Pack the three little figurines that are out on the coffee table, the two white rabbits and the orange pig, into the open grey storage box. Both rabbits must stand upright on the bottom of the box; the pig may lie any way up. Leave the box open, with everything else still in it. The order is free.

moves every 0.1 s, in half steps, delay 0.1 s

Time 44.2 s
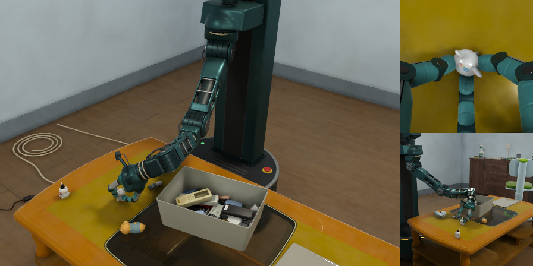C530 R438716521457584532587529539020t500478651i520511651m491505651e500674572

Rt500496499i503502499m497502500
Rt500492501i504502500m497502500
Rt500491502i506503502m496502501
Rt500492502i507504502m495503502
Ri506504501m495503501
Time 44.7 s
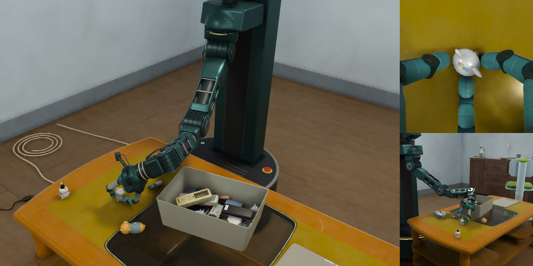C530 R438717522457584532587529539035t500468651i525514651m486508651e500675572

Rm497502501
Rt500499500
hold
hold
R506492496t500499500i501501500m486508500
R511482493
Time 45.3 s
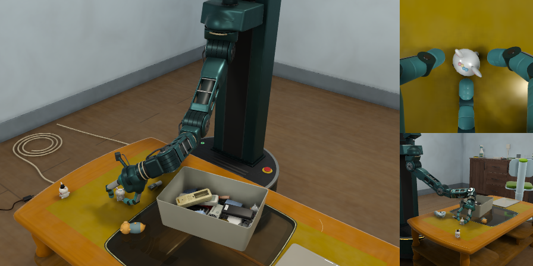C530 R438717522457584532587529539046t500463652i531518652m481511652e500675572

R517468487
R519462485
R519458485494506500500
R517460489486510497500
R511464493476516496500
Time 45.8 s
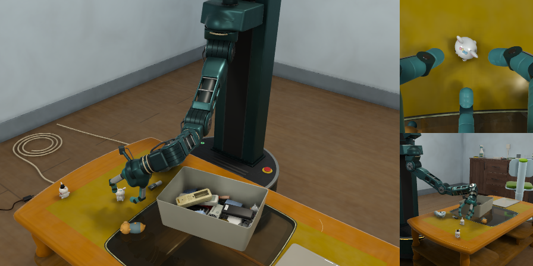C530 R443708518458586531588530536058t500463652i532519652m468519652e501672570

R506470496470520496500
R504474500468522496500
R502476502468520494500
R500480506468522492500
R495484510470522492500
